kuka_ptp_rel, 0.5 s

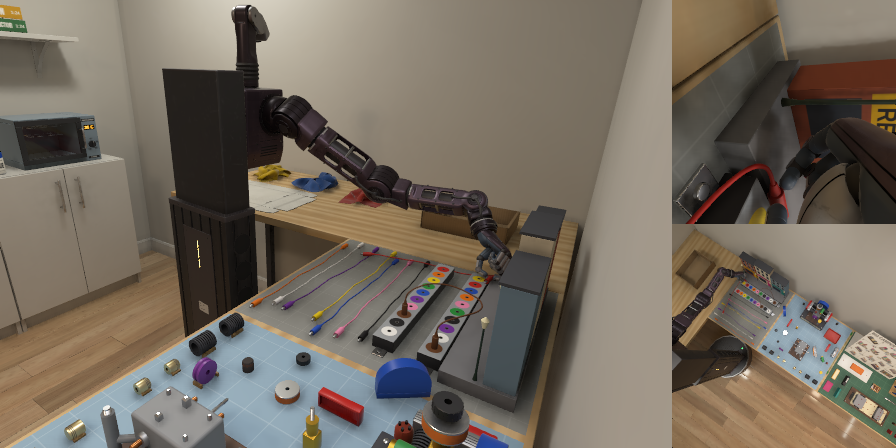R joints 33 42 78 45 -69 -61 8, 138 -741 32, -64 2 -77, -3 -100 0, 7, tips 15 25 90, 16 51 91, 6 38 53, -8 35 48, -19 34 44. Torso joints 663. Base. Camera -793 -968 490, 75 56 -35, 61 -79 3

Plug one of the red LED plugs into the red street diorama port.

PTP_REL {A1 1.96, A2 -0.41, A3 -1.02, A4 4.61, A5 0.72, A6 -2.40, A7 -4.43}
GRIP(7.8)
SET_thumb({thumb_x -0.1, thumb_y 1.0, thumb_z 1.0})
SET_index({index_x -0.9, index_y 1.4, index_z 0.1})
SET_middle({middle_x 0.0, middle_y -0.6, middle_z 8.5})
SET_ring({ring_x 0.2, ring_y -2.3, ring_z 4.6})
SET_little({little_x 0.9, little_y -1.1, little_z 5.1})
